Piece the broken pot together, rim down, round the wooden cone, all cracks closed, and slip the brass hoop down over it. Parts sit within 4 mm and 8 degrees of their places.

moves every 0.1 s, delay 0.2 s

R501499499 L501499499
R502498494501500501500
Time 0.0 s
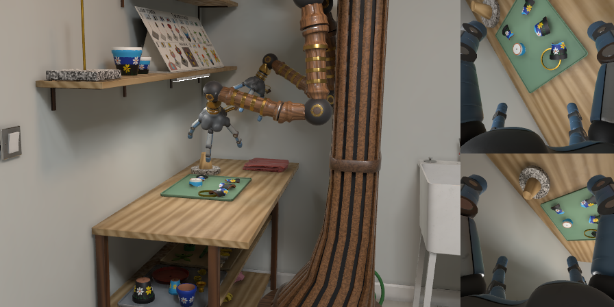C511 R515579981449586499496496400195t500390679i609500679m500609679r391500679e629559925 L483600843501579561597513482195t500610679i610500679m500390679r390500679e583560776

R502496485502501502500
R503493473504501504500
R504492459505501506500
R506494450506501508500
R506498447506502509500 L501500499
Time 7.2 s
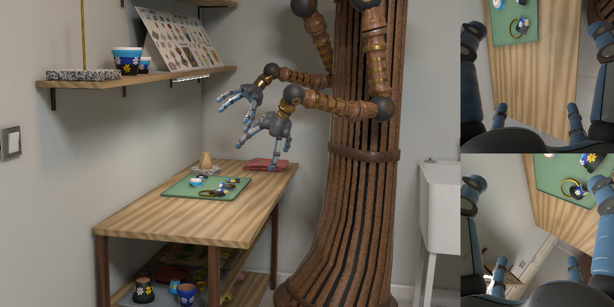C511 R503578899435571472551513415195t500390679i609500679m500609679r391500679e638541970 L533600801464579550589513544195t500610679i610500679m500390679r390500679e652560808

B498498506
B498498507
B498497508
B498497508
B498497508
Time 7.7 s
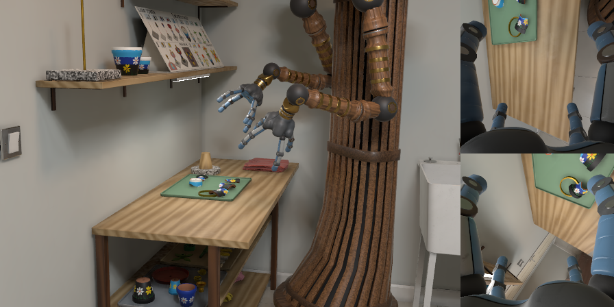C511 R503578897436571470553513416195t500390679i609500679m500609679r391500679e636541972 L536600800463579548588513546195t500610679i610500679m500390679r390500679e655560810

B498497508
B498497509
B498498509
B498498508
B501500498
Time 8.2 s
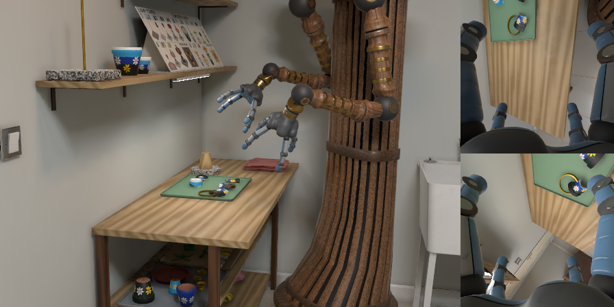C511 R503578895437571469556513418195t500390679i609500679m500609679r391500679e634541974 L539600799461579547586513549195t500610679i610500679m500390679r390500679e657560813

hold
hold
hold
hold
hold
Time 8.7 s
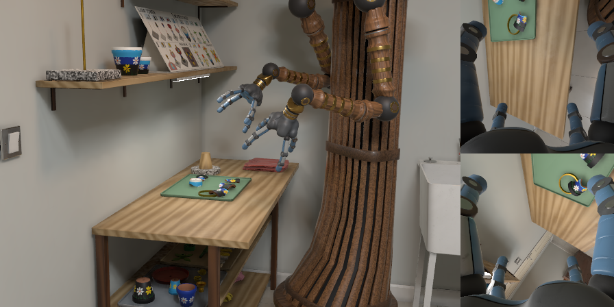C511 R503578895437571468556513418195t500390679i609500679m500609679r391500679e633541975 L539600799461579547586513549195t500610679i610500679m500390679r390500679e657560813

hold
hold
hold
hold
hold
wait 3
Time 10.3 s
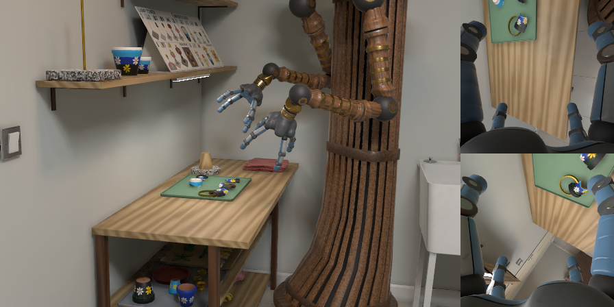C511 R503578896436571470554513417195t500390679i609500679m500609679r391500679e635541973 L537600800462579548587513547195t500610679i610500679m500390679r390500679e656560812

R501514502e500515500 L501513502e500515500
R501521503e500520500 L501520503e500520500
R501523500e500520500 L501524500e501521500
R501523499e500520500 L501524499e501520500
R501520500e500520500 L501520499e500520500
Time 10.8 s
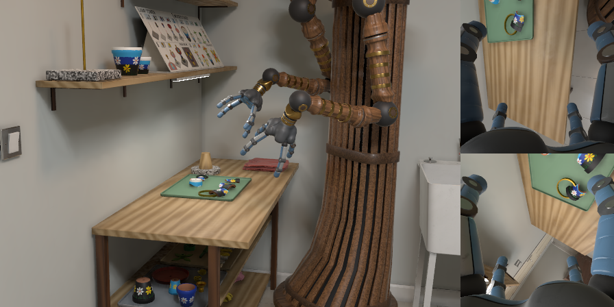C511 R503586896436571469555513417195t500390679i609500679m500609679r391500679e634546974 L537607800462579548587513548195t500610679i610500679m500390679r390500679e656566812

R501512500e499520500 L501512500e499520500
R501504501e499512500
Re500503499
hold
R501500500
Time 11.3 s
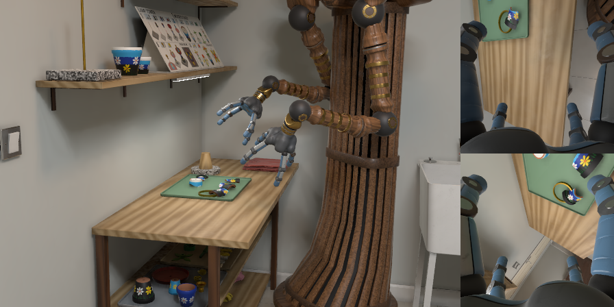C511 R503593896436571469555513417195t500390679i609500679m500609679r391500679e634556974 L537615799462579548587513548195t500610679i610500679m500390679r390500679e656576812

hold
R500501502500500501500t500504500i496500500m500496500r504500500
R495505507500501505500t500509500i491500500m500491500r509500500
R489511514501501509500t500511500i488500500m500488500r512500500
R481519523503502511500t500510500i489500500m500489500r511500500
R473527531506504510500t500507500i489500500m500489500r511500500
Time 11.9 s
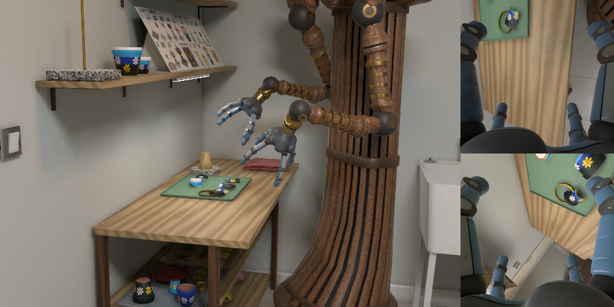C511 R502594897434569470554515417190t500395679i605500679m500605679r395500679e636555974 L537615799462579548587513548195t500610679i610500679m500390679r390500679e656576812

R468534536513506505500t500505500i489500500m500489500r511500500
R466537536519507497500t500505500i489500500m500489500r511500500
R467536532522508489500t500506500i489500500m500489500r511500500e460531468
R470533528524509484500t500508500i489500500m500489500r511500500e450534462
R474529524524509481500t500509500i489500500m500489500r511500500e443532459
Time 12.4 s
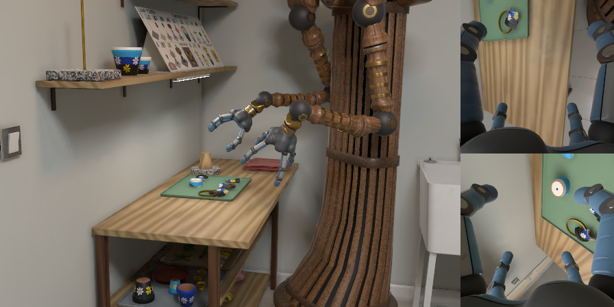C511 R486610914426566487546536419159t500408679i587500679m500587679r413500679e631559969 L538615800462579548587513548195t500610679i610500679m500390679r390500679e656576812

R478525520522509479500t500509500i489500500m500489500r511500500
R481522517522509479500t500509500i488500500m500488500r512500500
R483521516522509479500t500509500i488500500m500488500r512500500e435516458
R484520513521509479500t500509500i488500500m500488500r512500500e436510459
R486519510520508480500t500509500i488500500m500488500r512500500e441505452
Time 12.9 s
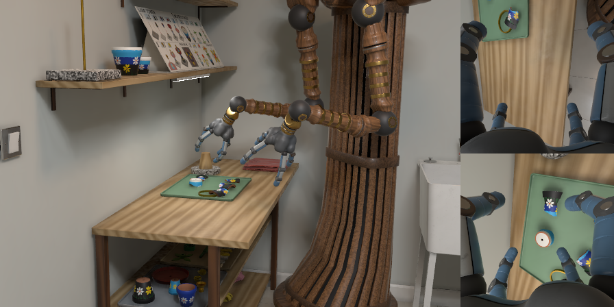C511 R474626927450583525549551429133t500420679i572500679m500572679r428500679e602575948 L537615799462579548587513548195t500610679i610500679m500390679r390500679e656575812

R488518509519508480500t500511500i488500500m500488500r512500500
R489517509518508481500t500512500i488500500m500488500r512500500
R490515508516507483500t500512500i494500500m500494500r506500500
R492511506513505487500t500513500i495500500m500495500r505500500
R495507504510503491500t500506499i497500499m500497499r503500499e471490472
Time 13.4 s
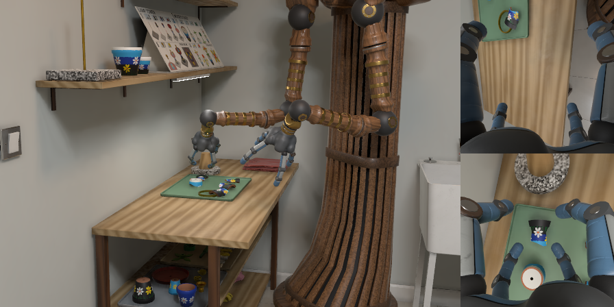C511 R466639936493577564561554442095t500437679i552500679m500552679r448500679e571576922 L537615800462579548587513548195t500610679i610500679m500390679r390500679e657575812

Rt500509497i484500495m500484495r516500495
Rt500504500i499500500m500499500r501500500
Rt500505500i494500499m500494499r506500499
Rt500498501i507500502m500507502r493500502
R500503500t500501500
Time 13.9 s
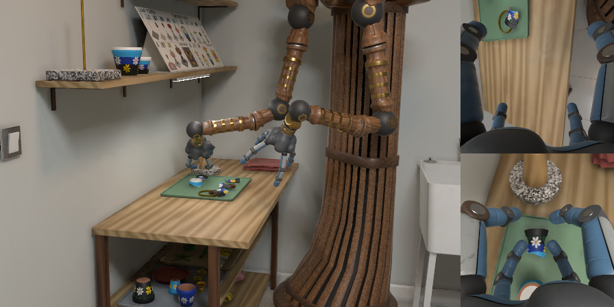C511 R464642938507567574566552447070t500451677i541500677m500541677r459500677e559573911 L537615799462579548587513548195t500610679i610500679m500390679r390500679e657575812

R499512500
R499520501
R500524501
R500523501
R500518500
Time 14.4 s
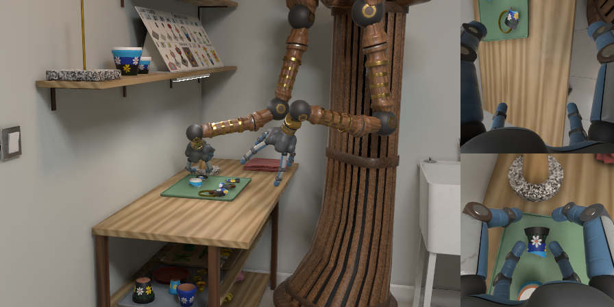C511 R463647938507567574566553447074t500453678i547500679m500546679r454500679e557572910 L537615799462579548587513548195t500610679i610500679m500390679r390500679e657575812

R501511500
R502505500
hold
hold
R500499500i499500500m500499500r501500500
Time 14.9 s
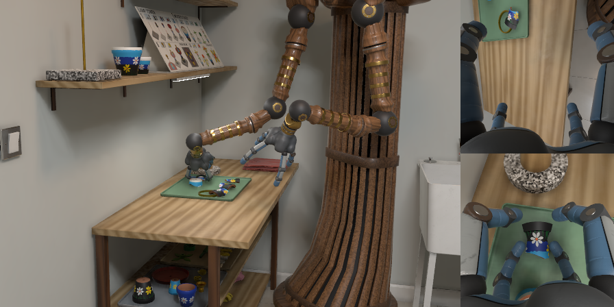C511 R463656939507567574566553447074t500453678i547500679m500547679r453500679e553571908 L537615799462579548587513548195t500610679i610500679m500390679r390500679e657575812

R500500500t500506500i493500500m500493500r507500500
R501501499t500511500i489500500m500489500r511500500
R501501499t500511500i489500500m500489500r511500500
R500501499t500511500i488500500m500488500r512500500
Rt500502500i499500499m499498499r503501499
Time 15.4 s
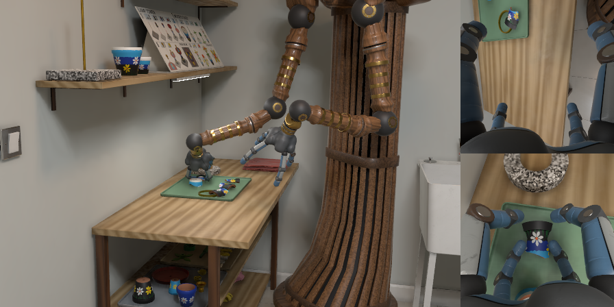C511 R463657938507567574566553447063t500459678i541500679m500541679r458500679e553571908 L537615799462579548587513548195t500610679i610500679m500390679r390500679e657575812

R501501499t500503499i494500498m498493498r507502498
Rt500504498i493500497m498492497r508502497
R501501499
R501501499
R501501499
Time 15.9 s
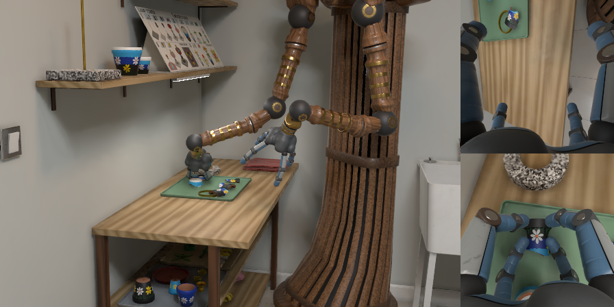C511 R463657937506567574566553447045t500469678i530500677m503533678r467497678e553571908 L537615799462579548587513548195t500610679i610500679m500390679r390500679e657575812

R501501499
R501501499
hold
R500497500m495495498
R500491500
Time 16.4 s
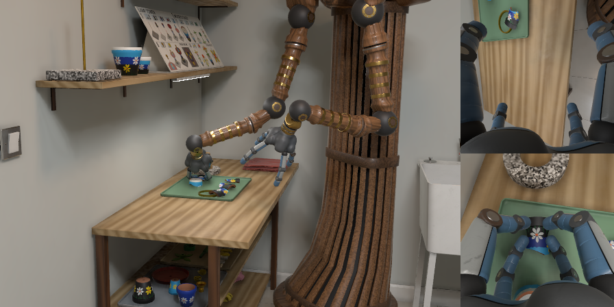C511 R463658937506567574566553447040t500471677i526500676m505531678r469495678e552571907 L537615799462579548587513548195t500610679i610500679m500390679r390500679e657575812

R501482500
R501475501
R501476501
R501481501
R501489501
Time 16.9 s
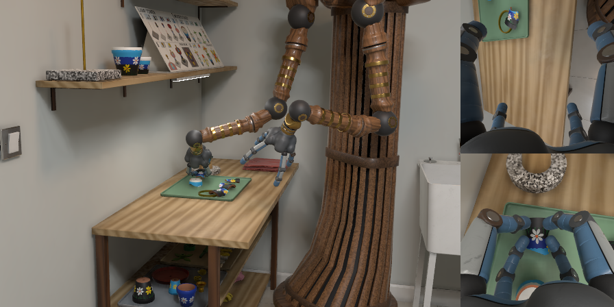C511 R463651936506567574566553446040t500472676i526500676m504531678r469496678e555572909 L537615799462579548587513548195t500610679i610500679m500390679r390500679e657575812

hold
hold
hold
hold
R501499500
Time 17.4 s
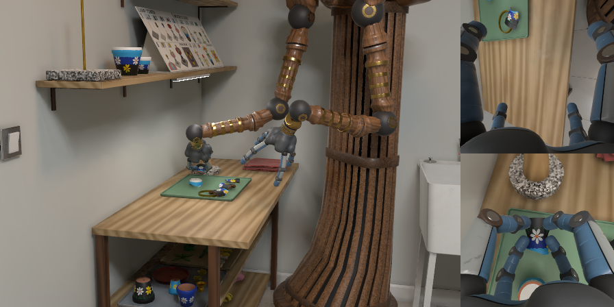C511 R463646937506567574566553446040t500472676i526500676m504531678r469496678e557572910 L537615799462579548587513548195t500610679i610500679m500390679r390500679e657575812

hold
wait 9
R502496506499499505500
R504493511497497511500
R507490517495496516500
R508486521494495519500
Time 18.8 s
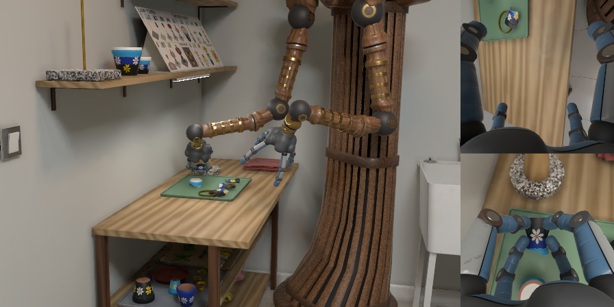C511 R463645937504568574565554447040t500472676i526500676m504531678r469496678e559573911 L537615799462579548587513548195t500610679i610500679m500390679r390500679e657575812

R507485524493495520500
R507484526491495521500
R507484527490495521500
R508482529488495521500e552493543
R510480533486495521500e557488539
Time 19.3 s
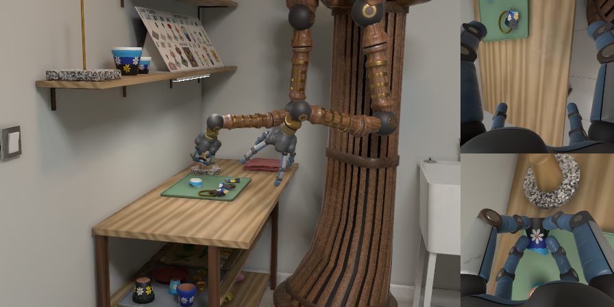C511 R466638948472572563548568444040t500472676i526500676m504531678r469496678e583577937 L537615800462579548587513548195t500610679i610500679m500390679r390500679e657575812

R512477537483495521500
R512474541478495520500
R512474544476496516500
R510479540478496511500
R508485535479496506500 L500500500
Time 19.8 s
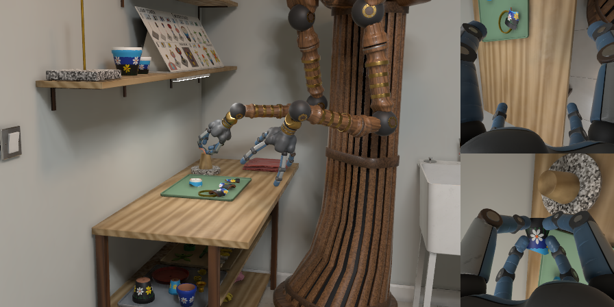C511 R470626966440571537527562426040t500472676i526500676m504531678r469496678e614569960 L537615800462579548587513548195t500610679i610500679m500390679r390500679e656575812

R507492533480497503500
R506497531481497500500
R506499529481497498500
R506500527482497496500
R506501526483497495500
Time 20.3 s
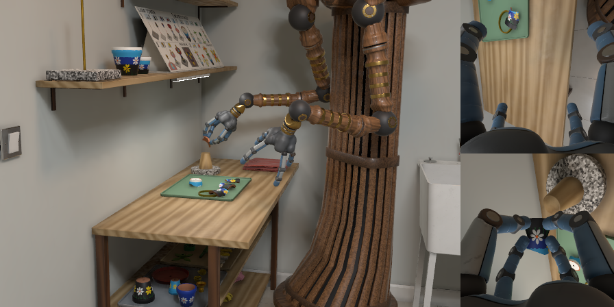C511 R474620983432573505527531409040t500472676i526500676m504531678r469496678e625556982 L537615800462579548587513548195t500610679i610500679m500390679r390500679e656575812

R505502524484498494500
R504505523484498492500e481474536
R503510522485497491500e478489521
R504517521485497491500e475501509
R504525518485497490500e469504507
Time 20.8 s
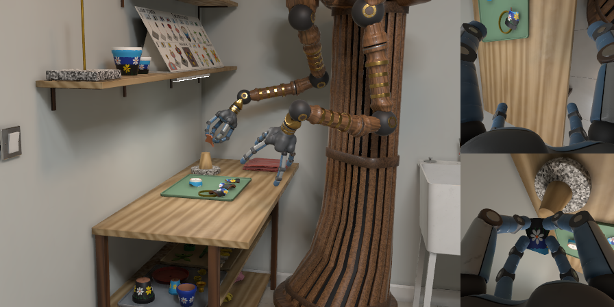C511 R476622996441577477533497406040t500472676i526500676m504531678r469496678e618540999 L537615800462579548587513548195t500610679i610500679m500390679r390500679e656575812

R504529518486496489500
R503531518486496488500
R503526515488498490500
R502518510492498493500
R502508506496499496500
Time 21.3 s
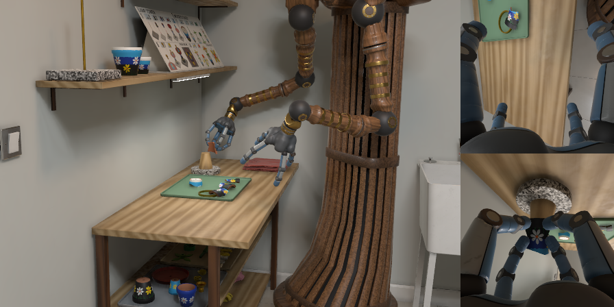C511 R478636999459577451535463414040t500472676i526500676m504531678r469496678e598541999 L537615800462579548587513548195t500610679i610500679m500390679r390500679e656576812

R502501501
hold
hold
hold
R501500500
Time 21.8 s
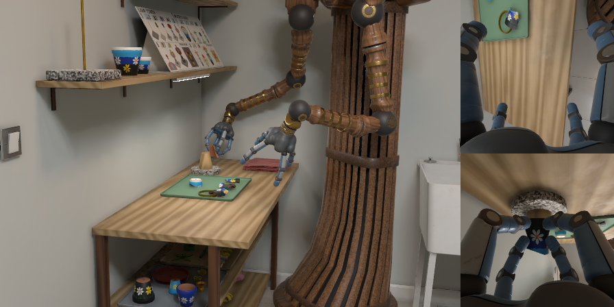C511 R479641999465575444533454418040t500472676i526500676m504531678r469496678e589541999 L537615800462579548587513548195t500610679i610500679m500390679r390500679e656576812

hold
hold
hold
hold
hold
hold
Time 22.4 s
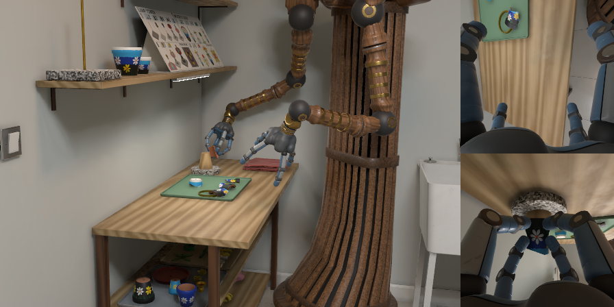C511 R479642999465575444533454418040t500472676i526500676m504531678r469496678e589541999 L537615800462579548587513548195t500610679i610500679m500390679r390500679e656576812

hold
R501499499
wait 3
R500507497498500501500
R499515494496501502500
R497519490494502503500
R496520489495502504500
R495516487497501502500
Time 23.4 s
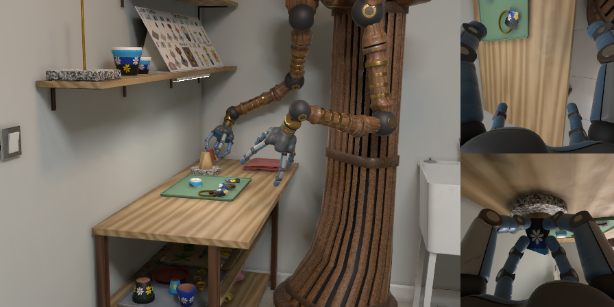C511 R478645999464573442534452419040t500472676i526500676m504531678r469496678e587544999 L537615800462579548587513548195t500610679i610500679m500390679r390500679e656576812

R495509488
R496504491
R498502493
R500501496500500501500
hold
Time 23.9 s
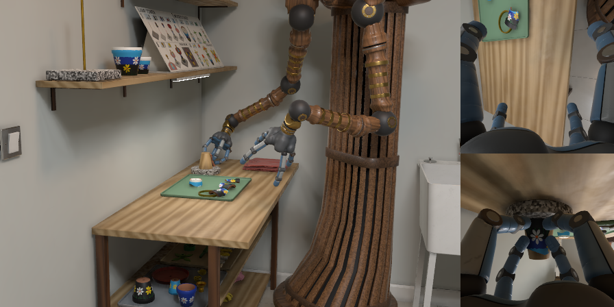C511 R475653999461568438534448421040t500472676i526500676m504531678r469496678e581549999 L537615800462579548587513548195t500610679i610500679m500390679r390500679e656576812

hold
hold
R501498499
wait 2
R502500501t500497501i504500501m496499499r501504499
R503501502t500490502i511500502m496506500r494504500
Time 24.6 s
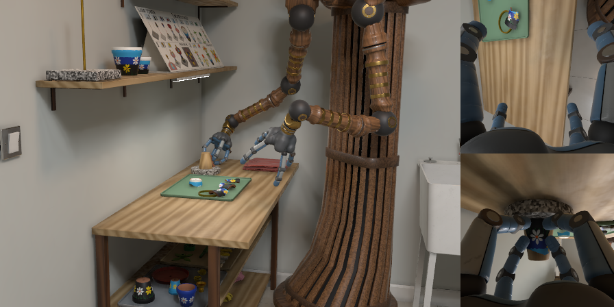C511 R475653999460568438534449421040t500472676i526500676m504531678r469496678e581550999 L537615800462579548587513548195t500610679i610500679m500390679r390500679e656576812

R503502502t500487502i516500503m496511501r489503501
R502502501t500489502m497510501r489502501
Rt500488503i510500502m499507501
Rt500487503i510499502r497500500
R501502501t500486504i510499503m500501500
